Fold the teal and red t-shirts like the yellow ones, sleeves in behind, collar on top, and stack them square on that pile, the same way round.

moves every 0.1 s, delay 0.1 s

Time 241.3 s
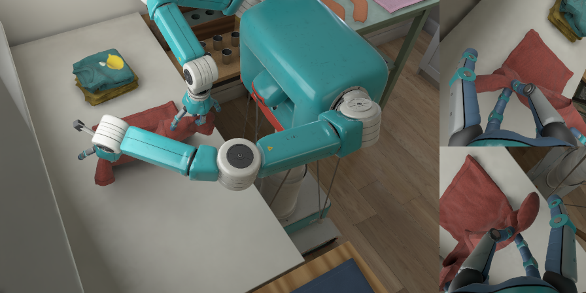C552 R486718447491598516547519414000t500496624i575500622m500508624r425500622e462644502 L427718419474586545472449581000t500505625i576500622m500492625r424500622e511678378

R507510487 L507509487499501498500
R508511486499499500500 L508511485499501498500
R508512485498498499500 L509512484499501498500
R508513485498498499500 L509512484499501498500
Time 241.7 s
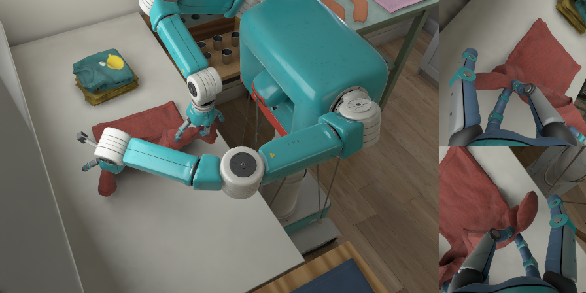C552 R489724440491599514550517415000t500496623i575500622m500508624r425500622e463649496 L430724412477587544472451583000t500505625i576500622m500492625r424500622e513680374

R508514485498498499500 L509513484499501498500
R509514484498497499500 L509514484499502499500
R509514484498497499500 L509515484500503499500
R509515485498496499500 L509515484500504499500
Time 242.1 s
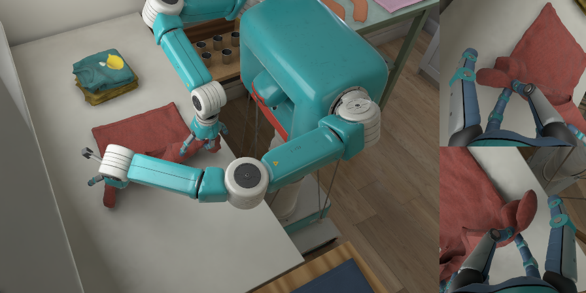C552 R493731433493599512553514417000t500496623i575500622m500508624r425500622e465654489 L434730405480588544473452584000t500505625i576500622m500492625r424500622e516684370

R509516485498496499500e508510486 L509516484500504499500
R509515485498496499500 L508515485500504499500
R508515486498496499500 L509515485500504499500
R508514487499496499500 L508514486500504499500
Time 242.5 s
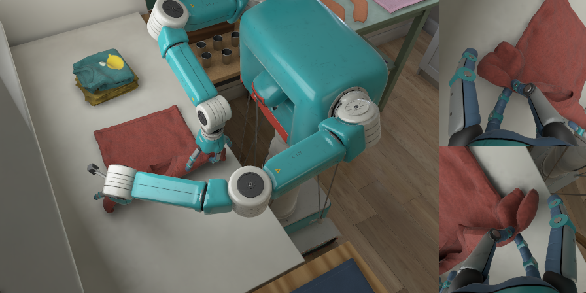C552 R496738426494599509559511420000t500496623i575500622m500508624r425500622e468659483 L437738398485588545478453585000t500505625i576500622m500492625r424500622e518688367

R508514486499496499500 L508514486500503499500
R508512487499497500500 L508513487500503499500
R507511488499497500500 L507511487501503499500
R506510489499497499500 L506510489501503499500
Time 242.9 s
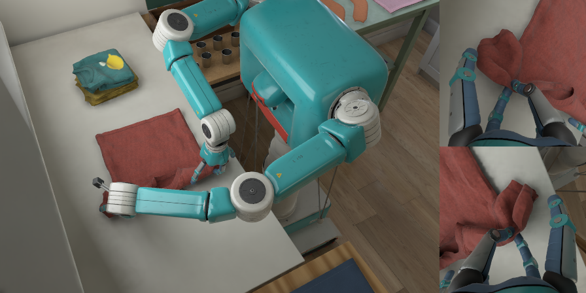C552 R499744420494600507563509423000t500496623i575500622m500508624r425500622e472665478 L440744392488588546481452586000t500505625i576500622m500492625r424500622e519691366

R506509490499498499500 L506509490500503499500
R506508492499498500500 L505507492500503499500
R505506493499498500500 L505505493
Re501509498 L503502496500501500500
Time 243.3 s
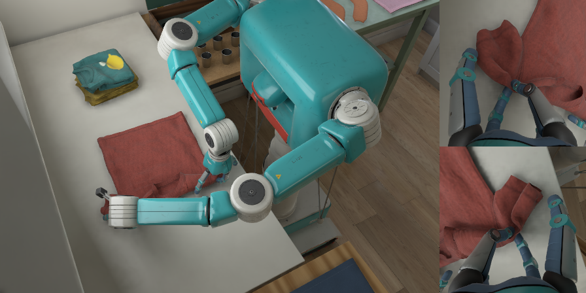C552 R501748416495600506566508425000t500496623i575500622m500508624r425500622e475669475 L442748388491588547484452586000t500505625i576500622m500492625r424500622e519693367

L501500499
R500499501
hold
R501499500
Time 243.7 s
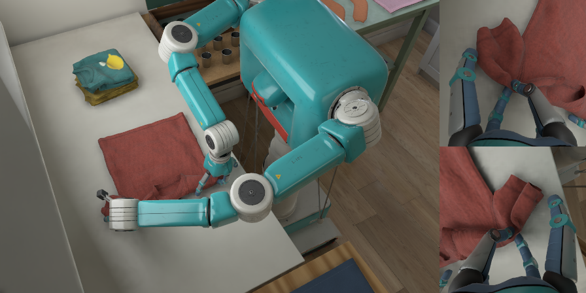C552 R501749416495600506566508425000t500496623i575500622m500508624r425500622e474671475 L442749387491588547484452586000t500505625i576500622m500492625r424500622e519693367

hold
Rt500520484i503500499m500469475r497500499 L501498500499500500500t500477482i502500499m500533473r498500499
R501499499499500499500t500503494i511500494m500488490r489500494 L501498499498500499500t500495493i511500494m500513488r490500494
R502499499498500498500t500485500i514500492m500510498r485500491 L501498498496500499500t500514499i515500491m500490497r485500491
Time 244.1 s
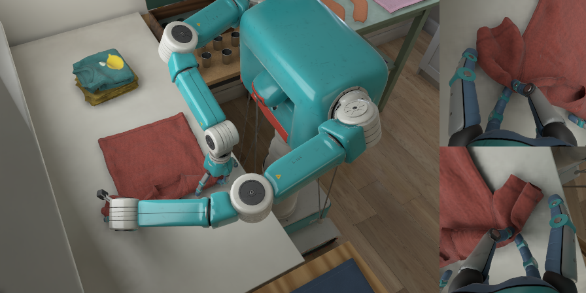C552 R501749416495600505566507425000t500495623i578500621m500508623r422500621e474671475 L442749387492589546484453587000t500505624i578500621m500493624r422500621e518692367

R502498499497500497500t500484500i517500488m500518500r483500489 L501498498495500499500t500518499i515500490m500482499
R503498498496500497500t500479501i513500490m500521501r487500491 L502497497495500500500t500521500i511500492m500479501r489500492
R504498497496500497500t500488501m500514502 L502498496495500499500t500513500i508500494m500485502r491500493
R505498496496500497500t500495500m500506500r496500497 L502498495494500499500t500505500i505500496m500494501
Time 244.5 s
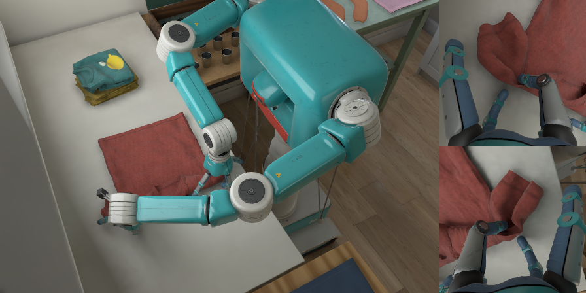C552 R502748415500600500566500425036t500475623i595500610m500525623r405500610e472672477 L443749385493592539483460590037t500525623i593500611m500476623r408500612e518691366

R505498496496500496500m500501500 L502497495493500499500m500499500
R506498495495500495500 L502497492492499498500t500499500i501500499
R508498493493501494500 L502497490492499498500
R509498492493501493500 L502497489491499498500
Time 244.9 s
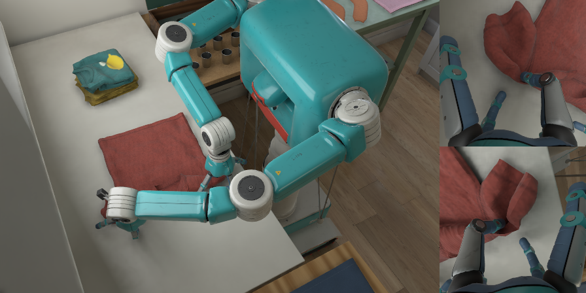C552 R505748412507599492565489425038t500475623i596500608m500526623r404500608e470673479 L443748382495596528482471594038t500526623i596500609m500474623r404500608e518688366

R510497492493501493500 L503496488490499498500
R508495493493501495500 L503494490491499498500
R505493495493502497500e496497504 L503492494493498499500
R503490497494503498500 L503490497494497500500
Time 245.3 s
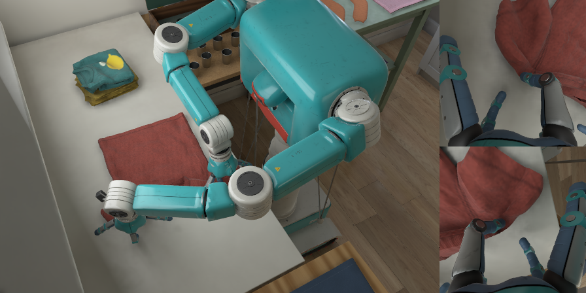C552 R508747408515597481562476426038t500475623i596500608m500526623r404500608e468675481 L444746377497599515479484597038t500525623i596500609m500474623r404500608e518685366

R503486498495503500500 L503486497495497500500
R502483499496503501500 L502482499497497500500
R501482500497503501500 L501482501498497500500
R499483502498504500500 L500483503499497500500
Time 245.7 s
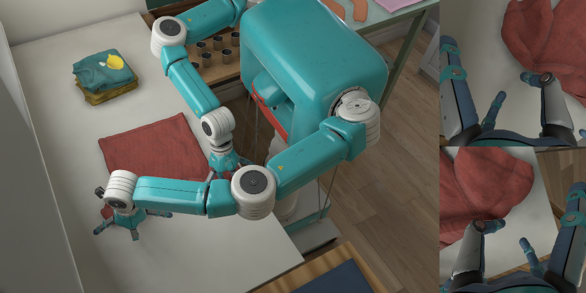C552 R509740407513596474559472424038t500475623i596500608m500526623r404500608e467670483 L444740376496599509475490596038t500525623i596500609m500474623r404500608e519681364

R496484505500505499500 L499484506500496500500
R495485508501504499500 L497485510500495500500
R495486510501504499500 L497486512500496499500
R494488511500503499500 L497487512500497499500
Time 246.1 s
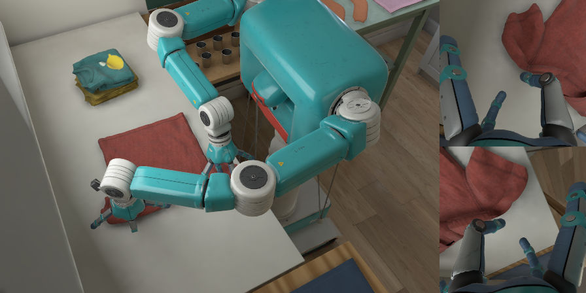C552 R507734410513596474553471420038t500475623i596500608m500526623r404500608e464667487 L443734380496600509469490595038t500525623i596500609m500474623r404500608e517678366

R494489511500503499500 L497489512500497500500
R496492508 L497492509
L499495504500499500500
hold
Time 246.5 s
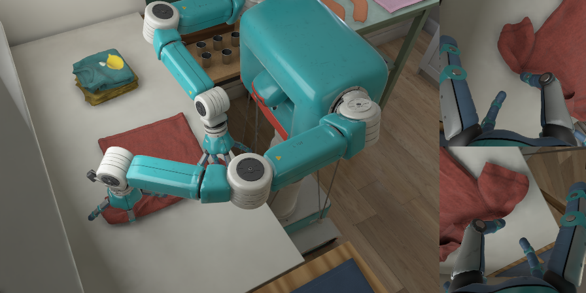C552 R505731414513595473551470419038t500475623i596500608m500526623r404500608e462665490 L442731383496600509466491594038t500525623i596500609m500474623r404500608e516676368

hold
R500498502500501500500 L501499501
R497497509501504500500e497494506 L501499506
R494496516502506499500e494493511 L502499512500499500500
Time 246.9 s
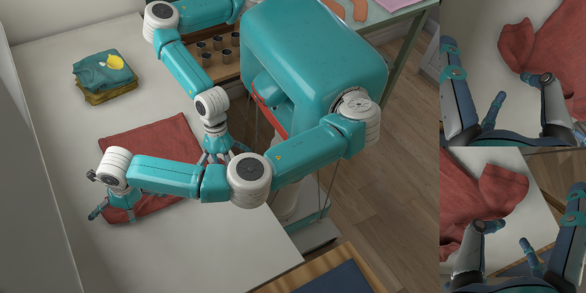C552 R504731415512596474549471418038t500475623i596500608m500526623r404500608e462664491 L442731384496600509466490593038t500525623i596500609m500474623r404500608e516676368

R493496520503507499500e492492515 L502498516499499500500
R492495522503509499500 L502499516499499499500
R491494523503510499500 L503498517499499499500
R490495525503510499500 L503499519
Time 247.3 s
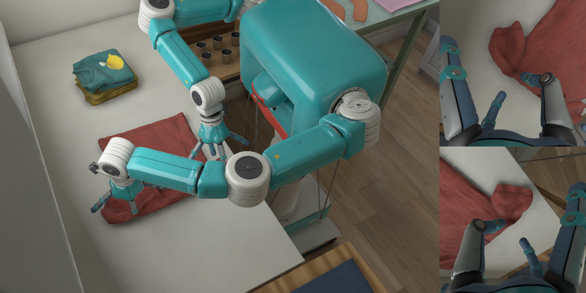C552 R500729425511596476537474411038t500475623i596500608m500526623r404500608e458660499 L443731391497600507464492593038t500525623i596500609m500474623r404500608e515676369

R489495526504510499500 L504499519499499500500
R489496527504511498500 L504500519499498500500
R489496527504512498500 L505500521499498499500
R487496528504512499500 L506500522499499499500
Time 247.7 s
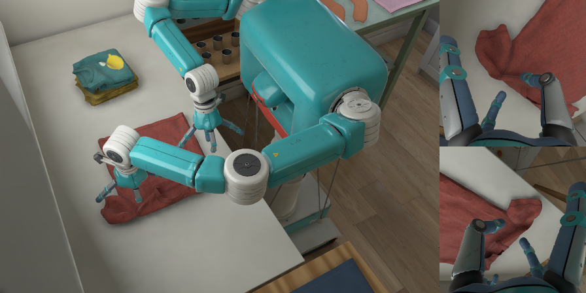C552 R495728436510597480520478405038t500475623i596500608m500526623r404500608e454658509 L445732400497600506462494592038t500525623i596500609m500474623r404500608e514676371

R486497529504513499500e494490526 L507501523499499499500
R486498529504514499500 L508502524499498499500
R485499530505515500500 L510504527498498500500
R484499532506515500500 L512507529498499500500
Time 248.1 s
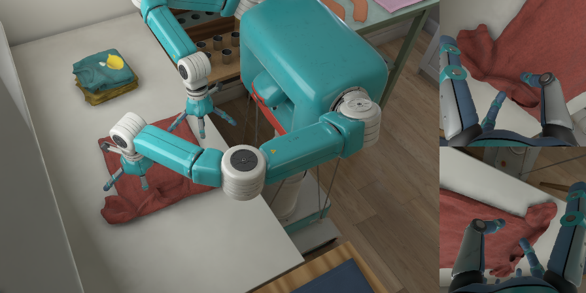C552 R488727450507599484499484401038t500475623i596500608m500526623r404500608e452654521 L448733410498600503460496591038t500525623i596500609m500474623r404500608e513676374

R483499532506516500500 L513510530499499499500
R483499532505516501500 L514512529499498499500
R484499530505516501500 L513513527499498499500
R485499529506517501500 L512513522499498499500
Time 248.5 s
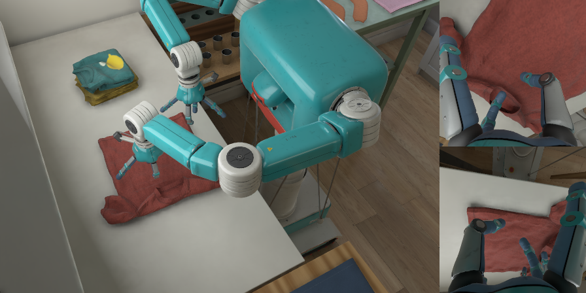C552 R481727464503600491475492404038t500475623i596500608m500526623r404500608e452653533 L454739423499600501457499590038t500525623i596500609m500474623r404500608e511679377

R486499526506517501500e502493520 L511513514499499499500
R488499523504517501500e503494518 L509513507
R489502520503518501500e502498516 L508514502
R490504518503518501500 L507514499
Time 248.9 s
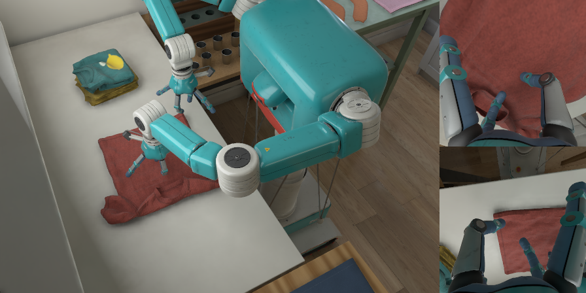C552 R475728474501600497450498413038t500475623i596500608m500526623r404500608e453651542 L458746426500600500457500590038t500525623i596500609m500474623r404500608e511682378

R492505515503517500500 L506510495
R494504512502516500500 L507505492
R496504509501515501500 L508501487
R497504507500514501500 L509500484
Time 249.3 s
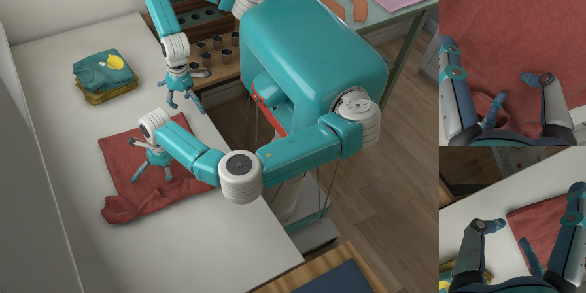C552 R472731480500600500430500429038t500475623i596500608m500526623r404500608e453651546 L461749423500600500457500590038t500525623i596500609m500474623r404500608e513684373

R498503505500513500500 L511499481
R498503504500513500500 L512499479499500500500
R499503502500512500500 L512497479497500499500
R499502501500511500500 L511495480496500498500
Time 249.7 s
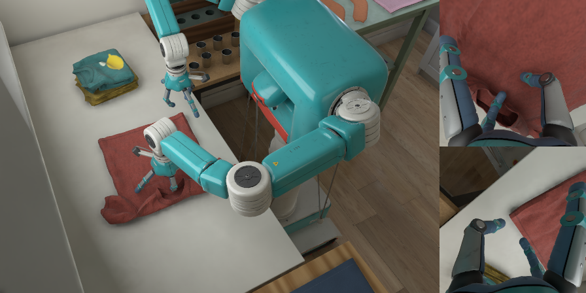C552 R471733482500600500417500444038t500475623i596500608m500526623r404500608e453653548 L466749414501600498457502590038t500525623i596500609m500474623r404500608e518683366

R499501501500510500500 L511494480496500498500
R500501501500509500500 L512494480496500497500
R500500501500508500500e501497499 L512495479496499497500
R500499501500506500500 L511497479496500498500
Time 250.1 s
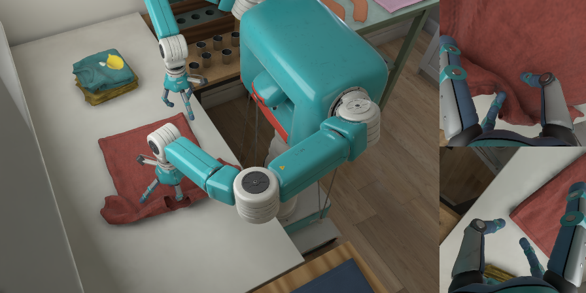C552 R470734482500600500410500456038t500475623i596500608m500526623r404500608e453652548 L470747404504600492456509590038t500525623i596500609m500474623r404500608e521680360

R501498500500503500500 L511498479497500499500
L511498480498500499500
L511499480498500499500
L511499481498500499500
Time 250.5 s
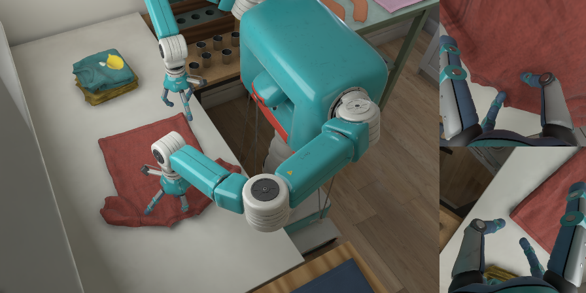C552 R470734482500600500409500459038t500475623i596500608m500526623r404500608e453652548 L475747395506599489457513589038t500525623i596500609m500474623r404500608e526679355

L511498481498500499500
L511498481
L511499481
L511499482
